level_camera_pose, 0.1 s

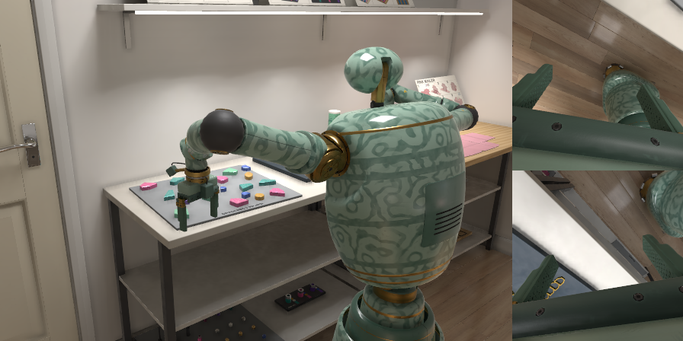R 492 485 1740, 0 100 0, 13 0 -99, 110. L -158 552 1185, 0 100 0, 62 0 78, 110. Base. Camera 638, 0 32 95, 100 0 0
R623621685500600500513500401110 L461638546500600500562500578110 B500500500

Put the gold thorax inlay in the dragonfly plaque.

L460638546 B515506433
